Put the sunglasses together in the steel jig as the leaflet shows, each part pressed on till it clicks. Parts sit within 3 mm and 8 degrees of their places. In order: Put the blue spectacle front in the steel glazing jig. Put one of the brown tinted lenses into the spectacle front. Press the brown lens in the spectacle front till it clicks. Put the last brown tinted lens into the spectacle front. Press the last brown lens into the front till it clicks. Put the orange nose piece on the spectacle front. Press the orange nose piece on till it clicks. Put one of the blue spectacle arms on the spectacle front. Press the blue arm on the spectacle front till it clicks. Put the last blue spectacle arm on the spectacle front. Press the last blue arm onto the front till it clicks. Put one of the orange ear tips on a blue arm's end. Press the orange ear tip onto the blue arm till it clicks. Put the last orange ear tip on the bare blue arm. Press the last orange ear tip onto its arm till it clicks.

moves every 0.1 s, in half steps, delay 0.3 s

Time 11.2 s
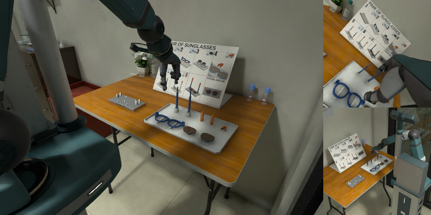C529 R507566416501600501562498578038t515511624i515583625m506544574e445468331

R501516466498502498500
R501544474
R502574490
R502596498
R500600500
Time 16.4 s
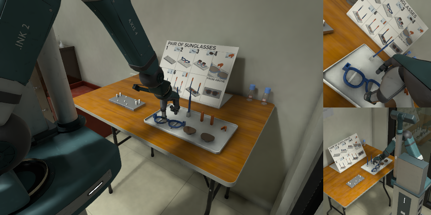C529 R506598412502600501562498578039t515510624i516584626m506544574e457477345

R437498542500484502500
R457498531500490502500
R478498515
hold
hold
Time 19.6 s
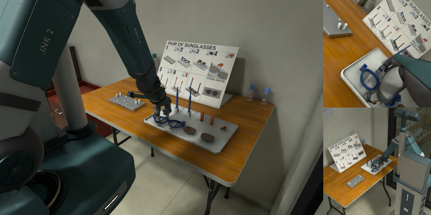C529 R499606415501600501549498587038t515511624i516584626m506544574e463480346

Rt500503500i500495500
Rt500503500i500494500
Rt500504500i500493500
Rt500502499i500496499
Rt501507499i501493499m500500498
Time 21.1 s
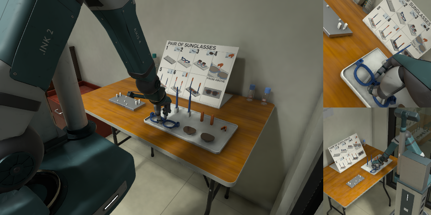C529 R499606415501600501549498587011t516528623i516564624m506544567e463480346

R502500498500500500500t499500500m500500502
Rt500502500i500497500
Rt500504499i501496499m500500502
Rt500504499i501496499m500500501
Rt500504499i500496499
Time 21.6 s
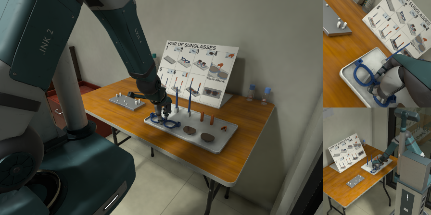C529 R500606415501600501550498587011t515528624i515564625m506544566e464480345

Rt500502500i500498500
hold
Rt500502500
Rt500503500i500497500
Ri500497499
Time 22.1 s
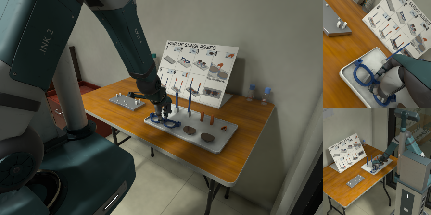C529 R500606415501600501550498587006t515531623i516561625m506544567e464480345

Rt500503499i500496499
Rt500504499i501496499m500500499
hold
R500494500t500504499
R500482500i500496499
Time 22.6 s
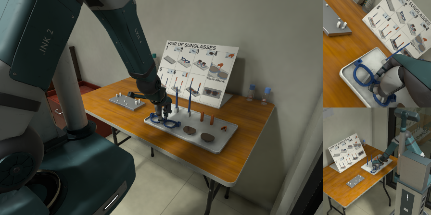C529 R500606415501600501550498587006t515531624i516560625m506544567e464480345

R502470500
R506462502t500504499m500501499
R522464507500504500500
R544474515500506500500i501495499
R553486518498508502500t501505499
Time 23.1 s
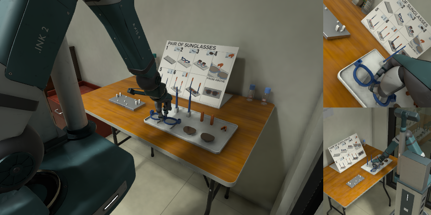C529 R500601415502600501550498587005t515532624i516560625m507544566e462478343

R548490516498508502500
R534492511
hold
hold
hold
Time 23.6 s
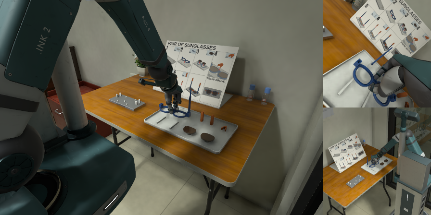C529 R511596419501600500555500584005t515532624i516559625m507545565e465479343

hold
B494500500
B484500500
B472500501
B461500501
B451500501
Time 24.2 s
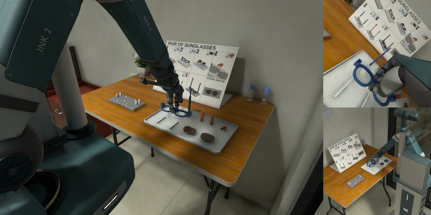C529 R510596421501600500555499584005t515532624i516559625m507545565e463479344

B444500501
B439500501
B436500501
B434500501
B435500501
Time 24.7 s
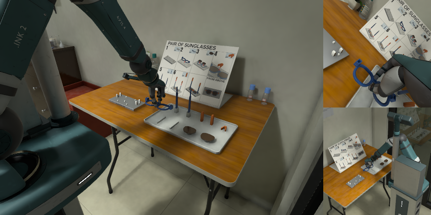C529 R488596438501600500554499584005t515532624i516559625m507545565e442479361

B439500502
B444500502
B451500501
B460500500
B470500500
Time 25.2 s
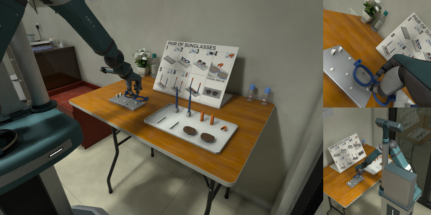C529 R463596457501600500554499584005t515532624i516559625m507545565e420479379

B482500500
hold
hold
hold
hold
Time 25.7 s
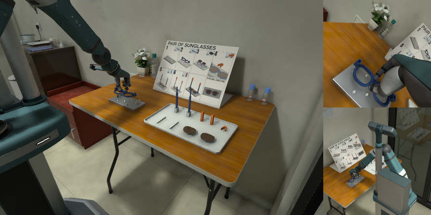C529 R449596468501600500554499584005t515532624i516559625m507545565e404479391

hold
hold
R506506496502502498500
R510514492504502496500
R512516490504502496500
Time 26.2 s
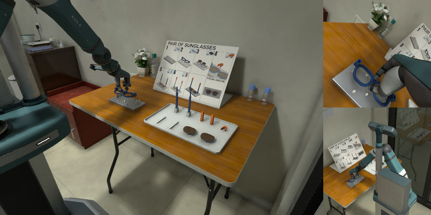C529 R450596468501600500554499584005t515532624i516559625m507545565e404479391

R512514492504502496500
R508516494
R502518498
R500518500
R500516500t500505499i500494498m500500499
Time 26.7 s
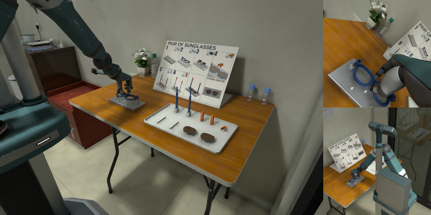C529 R453599466504600503555495583005t515532624i516559625m507545565e406480391

R500510498t500502500i500498499m500500501
Rt500496500i500505500m500501504
Rt500492500i500510500m500500506
R500502500t499490501i499510500m500499504
Rt499489501i499506500m500500502
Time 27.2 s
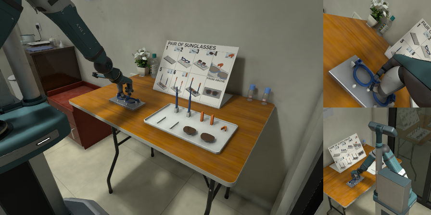C529 R453603466504600504555495583004t515533624i516560625m507545566e407482394

Rt499488502m500500502
Rt499488502
Rt499487502m499500502
Rt499486502m499500502
Rt499485502m500500502
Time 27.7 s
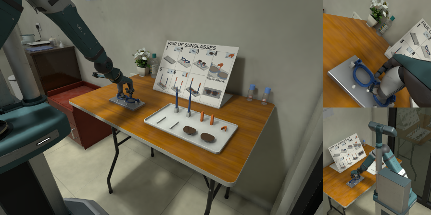C529 R453603466504600504555495583012t516530623i515569625m507544571e407482394

Rt499484502
Rt499483502m500499501
Rt499482502
hold
R500500500t498481502
R504498504t498481502
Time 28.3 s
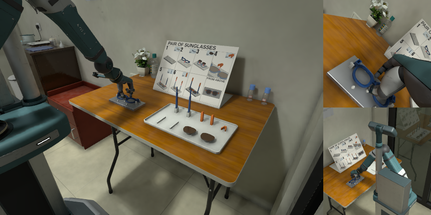C529 R453603467504600504555495583013t516529623i515570625m506544574e407482394

R498498498t498482501
R492502490t499491500
R490498490t501508499
R492498490t501513499
R496500494t501512499
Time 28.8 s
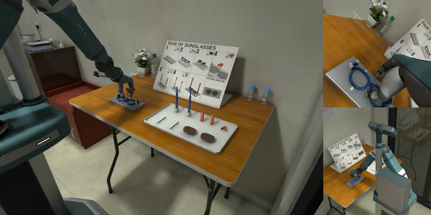C529 R454602467504600503555495583029t514512625i515569625m506543574e407482394

Rt500507500
hold
hold
R500492500
R500484498t500493500i500507500
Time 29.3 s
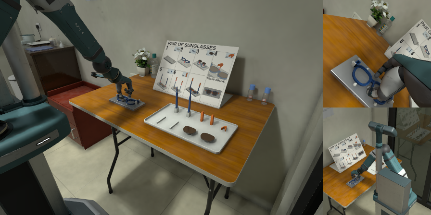C529 R452602465504600504555495583019t515523624i515569625m506543574e407481393

R498478492500502500500t500489500i500511500
R501476484500502502500
R503478466498506504500
R504482448496510506500
R504488448496508506500
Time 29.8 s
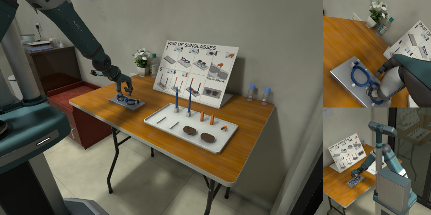C529 R452599464504600504556495583028t515517625i515577625m506543574e405479390

R503490460496506504500
R503496478
hold
R502500498500500500500
hold
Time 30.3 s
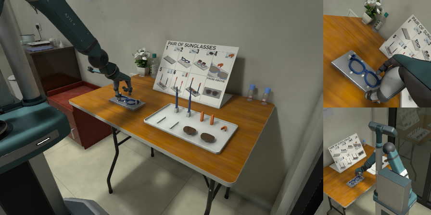C529 R452595454500600501561499579034t515513625i515580625m506543574e403475383

hold
B505500500
B515500500
B526500500
B535500500
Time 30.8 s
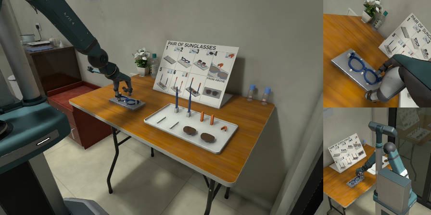C529 R453595452500600500562500579034t515513625i515580625m506543574e404475382

B543500500
B551500500
B558500500
B563500500
B566500500
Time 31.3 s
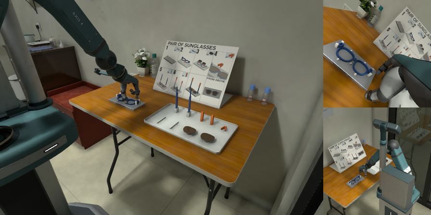C529 R465595443500600500562500579034t515513625i515580625m506543574e415475374

B568500500
B567500500
B565500500
B562500500
B556500501
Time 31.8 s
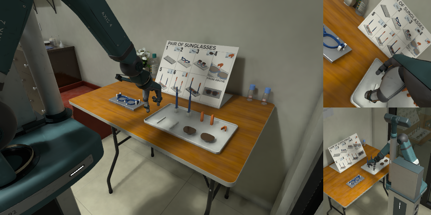C529 R492595422500600500562500579034t515513625i515580625m506543574e442475352

B549500500
B541500500
B533500500
B523500500
B512500500
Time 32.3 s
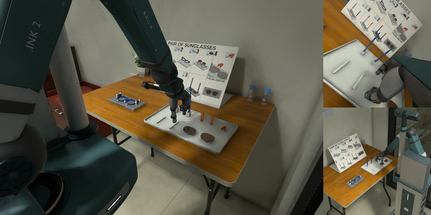C529 R517595403500600500562500579034t515513625i515580625m506543574e467475333

hold
hold
hold
hold
hold
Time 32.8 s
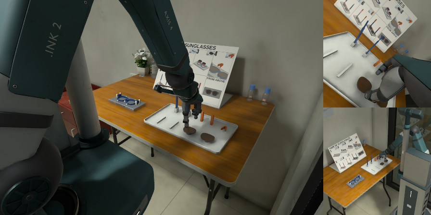C529 R525595396500600500562500579034t515513625i515580625m506543574e476475326

hold
R496514502
R494530506
R496538506
R498538502500500500500
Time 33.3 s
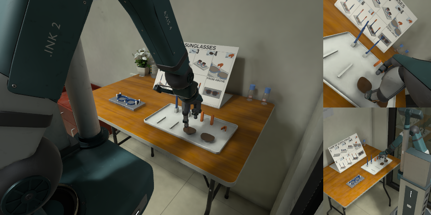C529 R525596396500600500562500579034t515513625i515580625m506543574e476475327

R498530500
R500522500
R500512500
hold
hold
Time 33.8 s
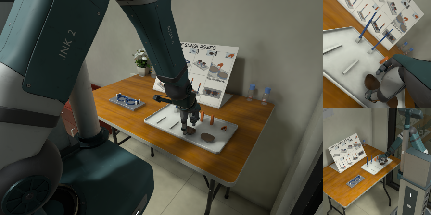C529 R524604397500600500561500579034t515513625i515580625m506543574e479479332

Rt500507500i500495500
hold
Ri500495500
Rt500505500i500496500
Rt500504500i500496500
Rt500504500i500496500
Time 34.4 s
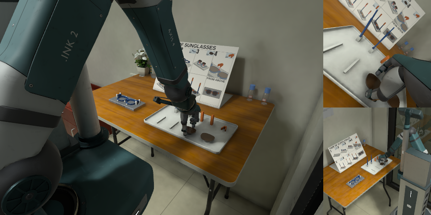C529 R524605397500600500561500579027t515518625i515577625m506543574e480480333

Rt500501499i500499500
Rt500505499i500495500m500500499
Rt501509498i501491499m500500497
Rt501510498i501490498
Rt501511498i501489498m500500497
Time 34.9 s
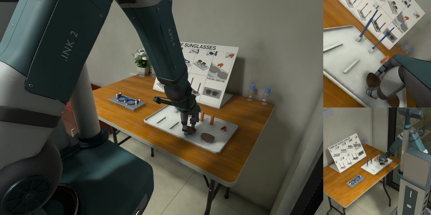C529 R524605397500600500561500579022t515521624i515574625m506543574e480480333

Ri501489498m500500497
Rm500500497
Rm500500497
hold
R500498500m500500497
R500484500
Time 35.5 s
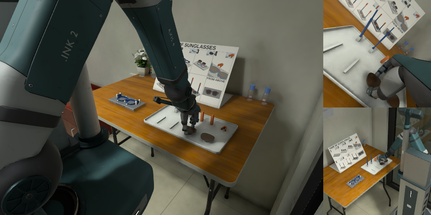C529 R524605397500600500561500579020t515522624i515572625m506543568e480480333

R502470500m500500497
R508462510
R517462523
R525472533m500501499
R527484535
R519492523
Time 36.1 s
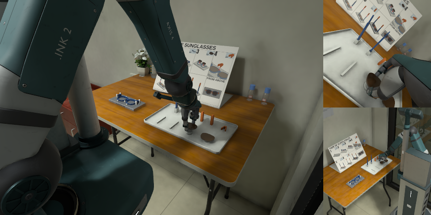C529 R525600398500600501561500579020t515522624i515572625m506543564e478477330

hold
hold
hold
hold
B495500500
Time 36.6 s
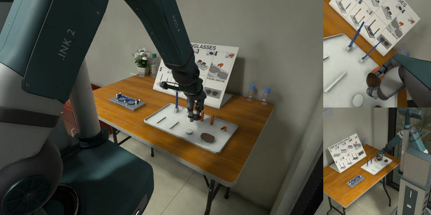C529 R530595404500600500561500579021t515522624i515572625m506544563e479478332

B486500500
B475500500
R498500502 B465500500
B456500500
B449500500
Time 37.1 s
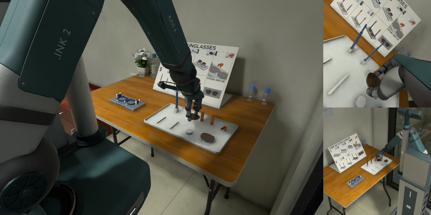C529 R527596407500600500561500579021t515522624i515572625m506544563e477478333

B443500500
B437500500
B434500500
B432500500
B433500500
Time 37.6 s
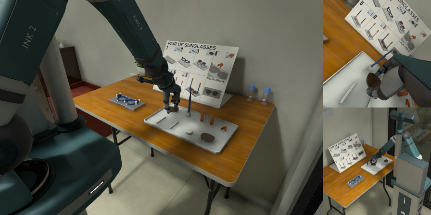C529 R503596425500600500561500579021t515522624i515572625m506544563e452478353

B434500500
B438500500
B442500500
B449500500
B456500499
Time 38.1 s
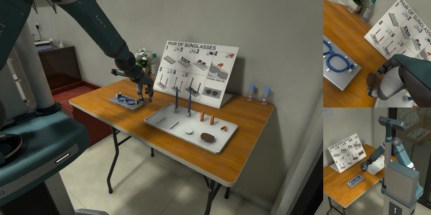C529 R475596448500600500561500579021t515522624i515572625m506544563e424478375

B465500499
B475500500
B485500500
hold
hold
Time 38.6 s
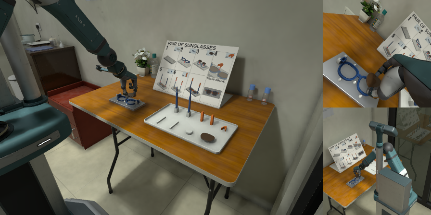C529 R458596460500600500562500579021t515522624i515572625m506544563e408478387

hold
hold
R504510492
R513520482500502498500
R510522486
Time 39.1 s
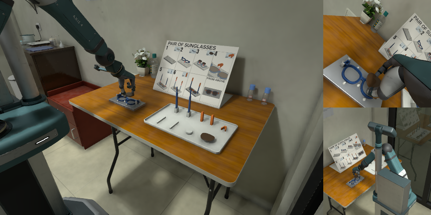C529 R456596462500600500562500579021t515522624i515572625m506544563e405478389

R502520496
R500518500
R500516500t500508499i501492499m500501500
R500510498t500503500i500497500m500501500
Rt500499500i500501500m500499500
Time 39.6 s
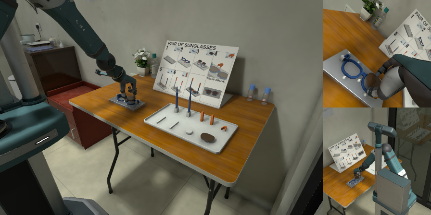C529 R458601459501600500562499578021t515522624i515572625m506544563e408481391

Rt500497500i500503500m500499500
Rt500495500i500504500
hold
R500500500
Ri500502500
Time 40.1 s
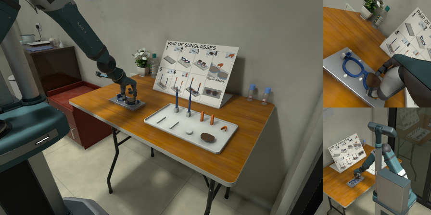C529 R458602459501600500562499578024t515521624i515575626m506544563e408481391

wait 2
Rt500499500i500499500m500500505
R500492500m500499507
R498486498m500499507
R490490488m500500506
R483496477m500501504
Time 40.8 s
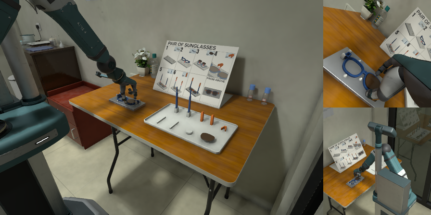C529 R458602459501600500562499578029t515517625i515578626m506544566e408481391

R481500475m500501503
R483500477
R488500486
R496498494498500500500
hold
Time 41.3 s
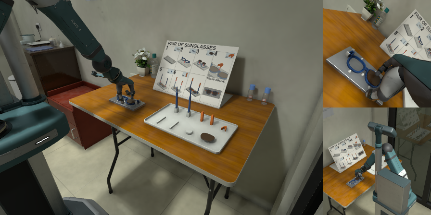C529 R455600455501600500562499578029t515517624i515577626m506544573e406478388

R500500500
R500502500500500500500
R500504500
R500506502
R500510500
R500514500
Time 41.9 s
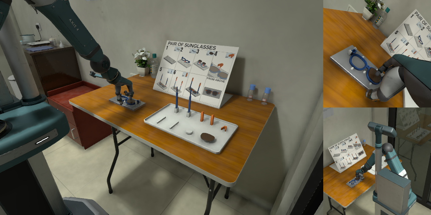C529 R454601454501600500562500578029t515517624i515577626m506544574e405478387

R498518498
R498524496498500502500i500501500
R496528494
R496532492
R496532492i500502501
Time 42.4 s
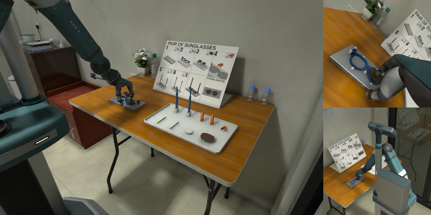C529 R454602454502600501562498578029t515517624i515576625m506544574e406479389

Ri500502501
Ri501502501
Ri501503502
R498530494
R498520496494500506500
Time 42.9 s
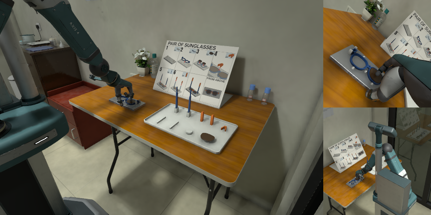C529 R454603454503600503562496578029t515516624i515576624m506544574e406479389

R498508498496500504500
R500498500498500502500i501503501
R502486502t500497500i501506501
R504474498496498500500i500505500
R506468490496498500500i499501499
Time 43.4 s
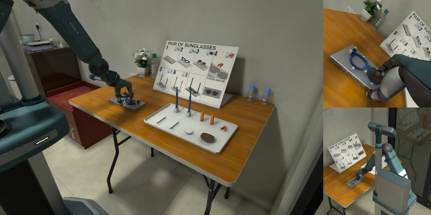C529 R454602454503600504562495578029t515516624i515577626m506544574e406479388

R511472482492498500500
R513478478490498500500
R508488486i500499500
hold
hold
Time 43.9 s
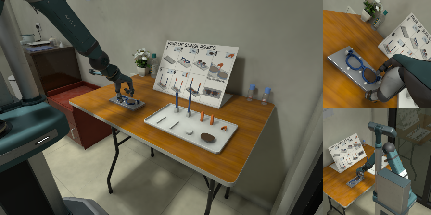C529 R455596451503600499561499579034t515514624i515581626m506544574e403476384

hold
B505500500
B513500500
B523500500
B532500500
B541500500
